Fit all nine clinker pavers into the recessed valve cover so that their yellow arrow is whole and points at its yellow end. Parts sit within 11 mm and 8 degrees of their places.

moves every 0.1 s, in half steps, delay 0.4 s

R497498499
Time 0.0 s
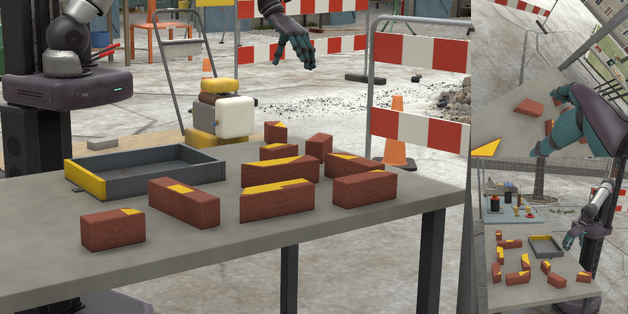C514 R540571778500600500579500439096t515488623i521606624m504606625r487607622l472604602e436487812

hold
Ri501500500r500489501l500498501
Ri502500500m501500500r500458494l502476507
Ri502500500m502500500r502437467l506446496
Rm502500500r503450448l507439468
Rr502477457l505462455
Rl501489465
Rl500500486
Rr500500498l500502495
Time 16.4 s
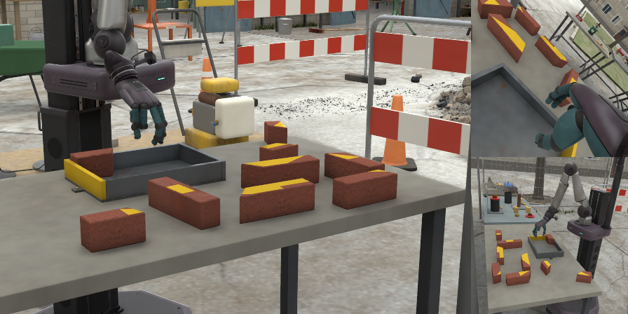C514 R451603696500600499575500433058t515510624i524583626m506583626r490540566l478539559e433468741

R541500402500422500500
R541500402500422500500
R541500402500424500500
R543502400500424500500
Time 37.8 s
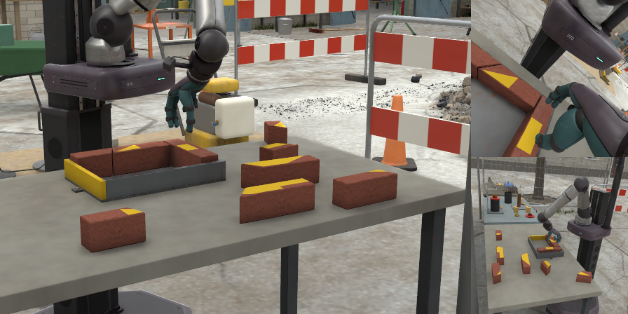C514 R471604731499600499441500581058t515510624i524583626m506583626r490540566l478539559e482487770

R654522511499492498500
R647538509499492498500
R619546507
R586542505501496497500
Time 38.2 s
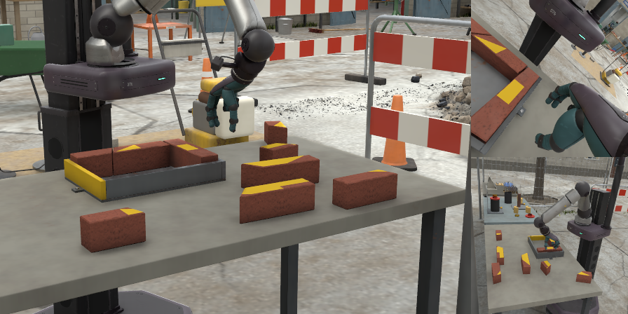C514 R497604733499600500437500578058t515510624i524583626m506584626r490540566l478539559e488494772

R548528503
hold
hold
hold
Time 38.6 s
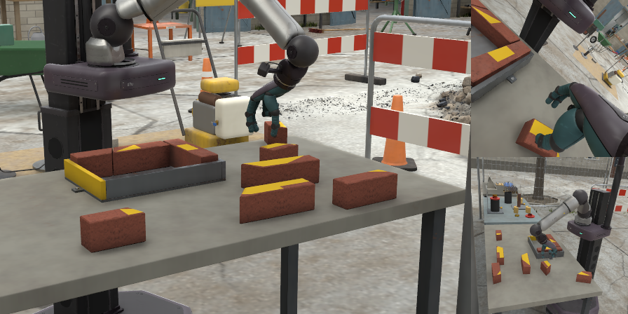C514 R522609735499600499433500575058t515510624i524583626m506584626r490540566l478539559e496507771

hold
hold
hold
R497498497
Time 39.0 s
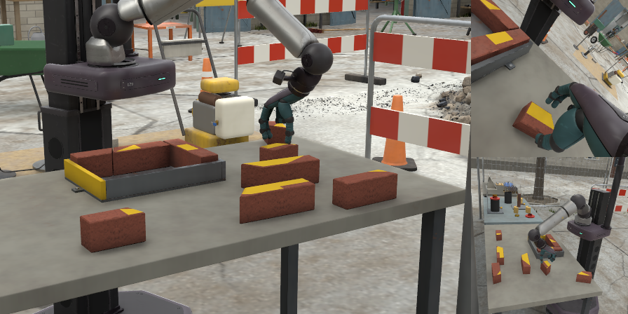C514 R528612735500600500433500574058t515510624i524583626m506584626r490540566l478539559e498512769

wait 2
R497508499
R497520499500498500500
R497530499
R497532499
R497524499
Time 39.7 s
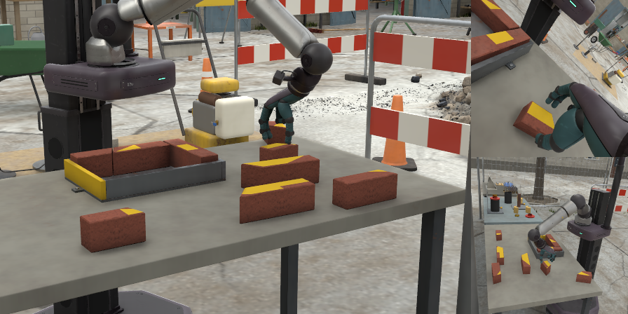C514 R528612735500600500433500574058t515510624i524583626m506584626r490540566l478539559e498512769

R497514499t500506500i500494500m500494500
R498508501t500512500i500488500m500488500
Rt500512500i500488500m500488500
Rt500511500i500501500m500501500
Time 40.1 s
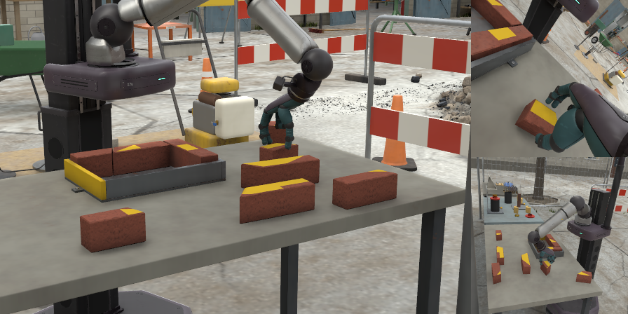C514 R528616735500600500432500574058t515510624i524583626m506584626r490540566l478539559e499515768

Rt501511498i499495499m500495498r500500499l501500499
R497502499t502523494i499488497m499489496r500500497l501500497
Rt503532490i498481496m499481494
Rr500500497
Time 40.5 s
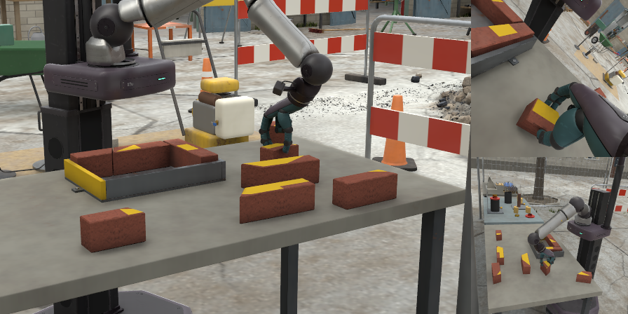C514 R528618735500600500432500574045t515517625i524576626m507576626r490540566l478539559e499516768

Rt503534490i498481496m500482495r500500497l501501498
Rl501501498
Rr500500497l500501498
R499494498
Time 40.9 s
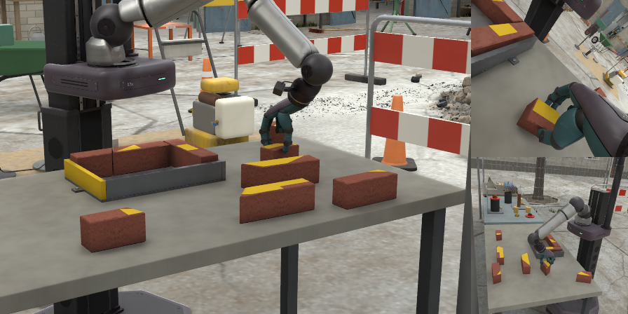C514 R528619735500600500432500574042t515519624i524576625m506576625r490540563l479539557e499516768

R499482498t503533489r500501497l500500498
R497460497500502500500
R493428498500506500500t503534489r500501498l500501498
R482404498499518498500
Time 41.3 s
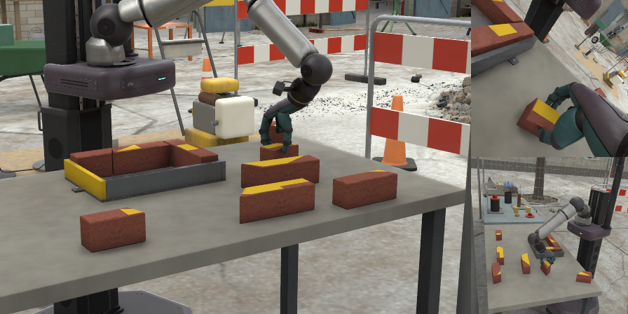C514 R528618735500600500432500574042t515519624i523576625m507576625r490540560l479540554e499516768

R471390496497534499500
R456402491497554497500m499482494r500501499l500501499
R444426489497570497500
R435454487495582498500
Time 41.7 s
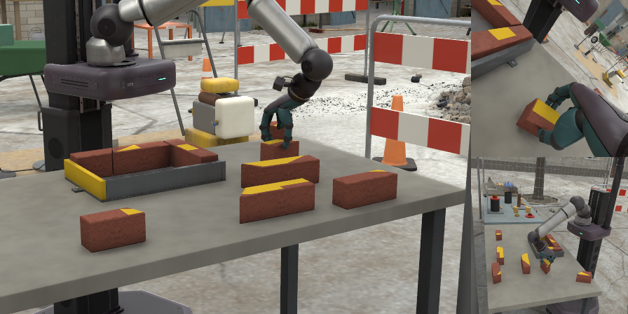C514 R528614735500600500433500574042t515519624i524576625m507576625r490541558l478541552e498513769

R432476486496588500500r500502499
R430488486496590500500
R432494486496590500500
R430496486494590500500
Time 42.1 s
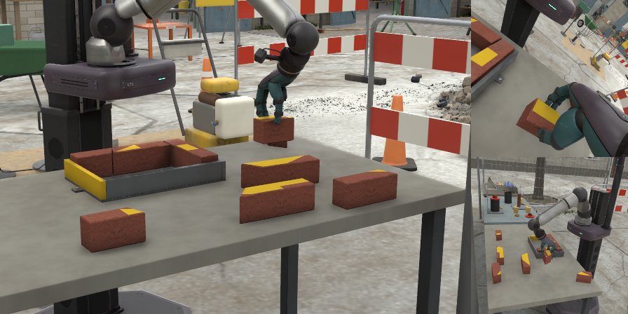C514 R522599734501600498454502589042t515519624i524576625m507576625r490542556l478542551e492500770

R430496486494590500500
R430496486494590502500
R432496486494590502500
R432496486495590504500
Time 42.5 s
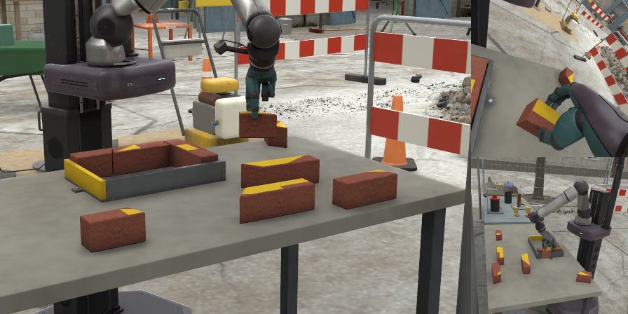C514 R512596731499600495502505600042t515519624i523576625m507576625r490543556l478542551e485491769

R432496486495590504500
R432496486495590504500
R432496486495590504500
R431496484496590506500
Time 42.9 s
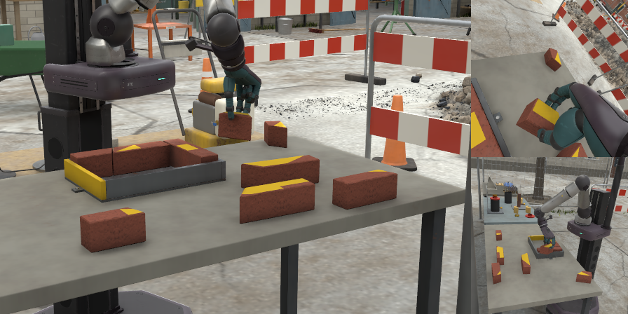C514 R501596729495600493551508586042t515519624i523576625m507576625r490544556l478542551e479484770

R431496484498590505500
R431496484498588507500
R431496484498588507500e474482527
R431496484500588506500e477484528
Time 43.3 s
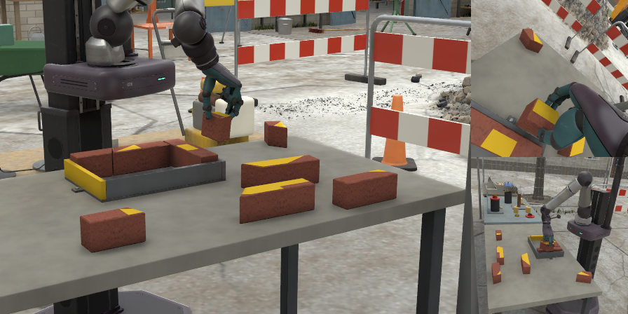C514 R490596727490599494586512549042t515519624i523576625m507576625r490544556l478542551e472478773

R431496484500590506500
R431498484500590506500
R429498483502590506500
R431498484502586506500
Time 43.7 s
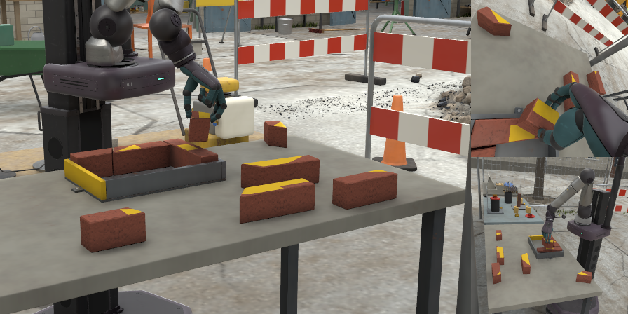C514 R479596724485599500599515501042t515519624i523576625m507576625r490544556l478542551e467474776

R436500484501580504500
R446504487501568504500
R460512490501550502500
R474516493501532502500
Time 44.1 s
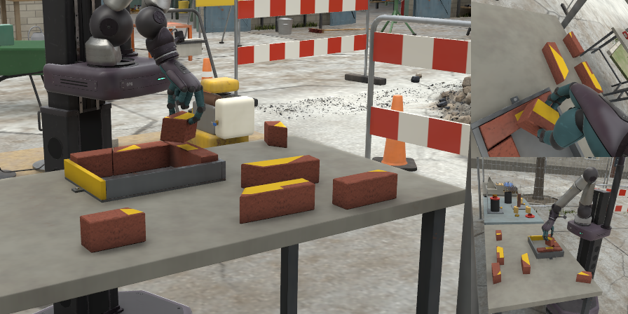C514 R468596722484598509586519452042t515519624i523576625m507576625r490544556l478542551e464471780

hold
hold
hold
R496498501
